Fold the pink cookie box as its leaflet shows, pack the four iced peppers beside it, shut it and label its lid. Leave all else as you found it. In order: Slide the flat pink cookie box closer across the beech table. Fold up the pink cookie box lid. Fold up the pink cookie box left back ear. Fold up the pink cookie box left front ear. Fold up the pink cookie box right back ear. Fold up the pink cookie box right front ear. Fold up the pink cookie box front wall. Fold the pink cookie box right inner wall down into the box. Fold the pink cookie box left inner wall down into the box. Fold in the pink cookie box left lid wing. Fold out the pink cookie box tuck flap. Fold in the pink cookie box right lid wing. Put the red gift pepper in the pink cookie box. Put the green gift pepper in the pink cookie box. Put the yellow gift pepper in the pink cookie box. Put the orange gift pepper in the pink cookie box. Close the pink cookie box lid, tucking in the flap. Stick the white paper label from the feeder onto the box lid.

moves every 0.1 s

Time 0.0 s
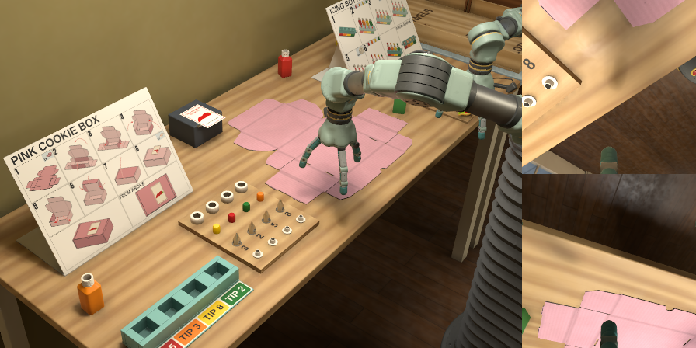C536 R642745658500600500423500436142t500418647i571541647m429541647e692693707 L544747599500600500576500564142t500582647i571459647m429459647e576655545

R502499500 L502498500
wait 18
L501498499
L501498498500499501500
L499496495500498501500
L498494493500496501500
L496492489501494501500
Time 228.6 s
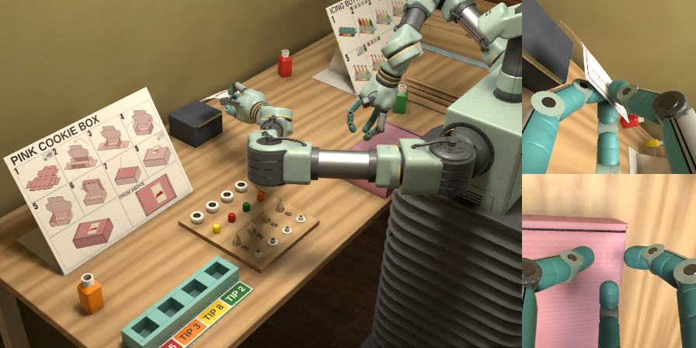C536 R565739632470595499459488591030t500477647i520512647m481511647e618663690 L479731664451516586487402511001t500508647i507495646m493495647e503703545

hold
B494499503
B484498507
B473496512
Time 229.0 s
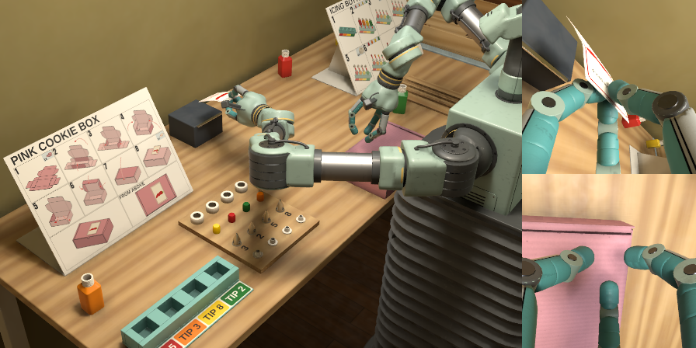C536 R567739629470595498458489590030t500477647i520512647m481511647e619663688 L480732660450517585486402512001t500508647i507495646m493495646e506703542

Li496502497 B463493517
B453491522
B445490525
B439489527
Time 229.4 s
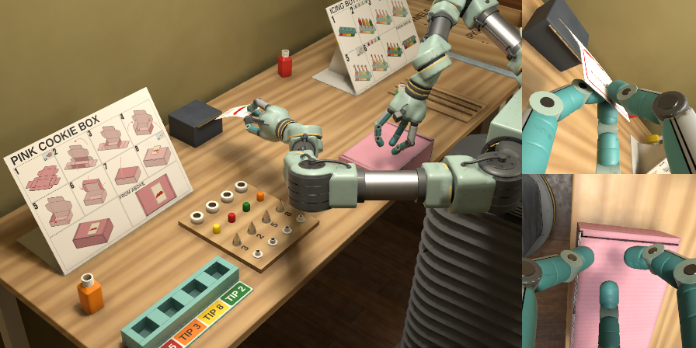C536 R583738613470595496452488587030t500477647i520512647m481511647e629663678 L494731638444516582486401510001t500507647i507494646m493495646e525703525

B436489529
B434488530
B435488530
B437488529
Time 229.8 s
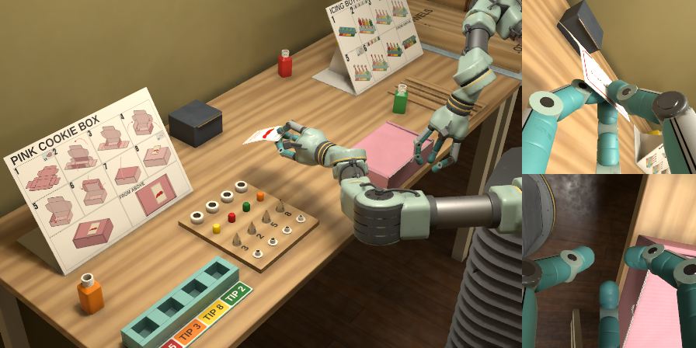C536 R604738595470595494445488583030t500477647i520512647m481511647e644663663 L514731611437516576485401509001t500507647i507494646m493495646e554703502

B441489527
B447491524
B455492521
B464494517
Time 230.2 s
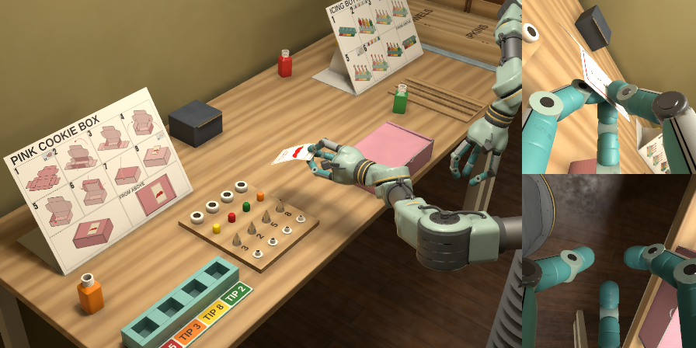C536 R621738583471595492440488579030t500477647i520512647m481511647e658664652 L530730594433516572485401508001t500507647i507494646m493495646e580703485

B475496512
B486498506
hold
hold
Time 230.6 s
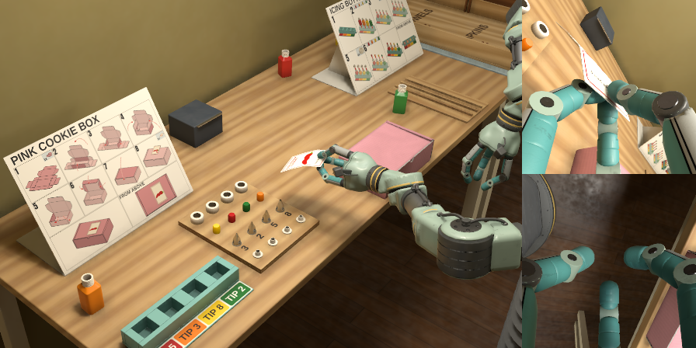C536 R626739579471595491438488578030t500477647i520512647m481511647e663664649 L535731588431516571485402508001t500507647i507494646m493495646e589703480

hold
Li496503498m503502498
hold
hold
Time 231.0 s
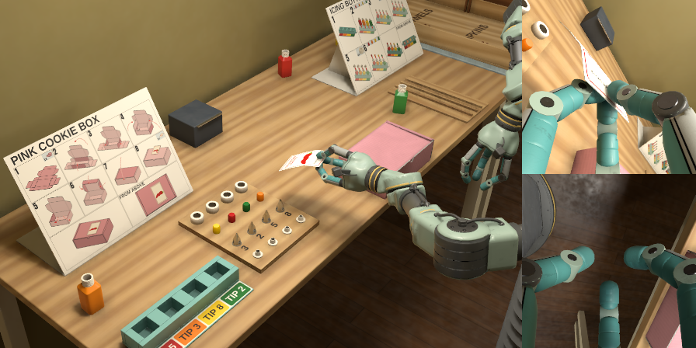C536 R626739579471595491438488578030t500477647i520512647m481511647e662663649 L535731588431516571485402508001t500507647i507494646m493494646e588703479

Lt500495498i497504498m504504498
hold
hold
hold
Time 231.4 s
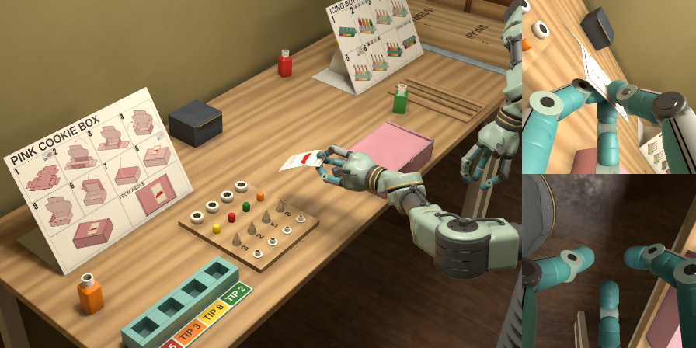C536 R626739579471595491438488578030t500477647i520512647m481511647e663663649 L535731588431516571484402508000t500507647i507495646m494494647e588703479

hold
R491498519497504500500 L515497509500501500500
R480498538495508500500 L528497518499503499500
R471499555493512500500 L539496526499504499500
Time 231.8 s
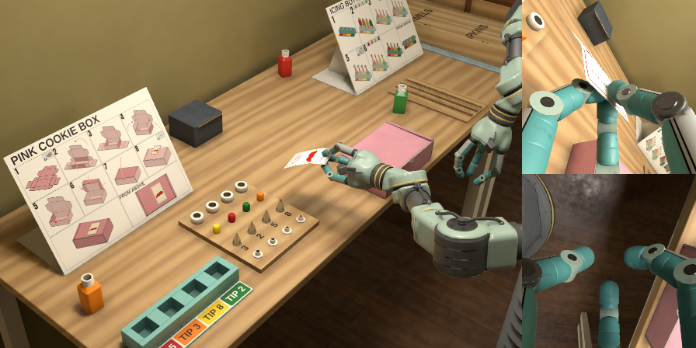C536 R622738585471595490442491581030t500477647i520512647m481511647e665665653 L540731591433517572484402508000t500507647i507495646m494494647e588703481

R470499560492513501500 L542496529499504499500
R469498561492513501500 L543496528499504499500
R469498559492513501500 L543496527499505499500
R468498559492513501500 L543496527499505499500
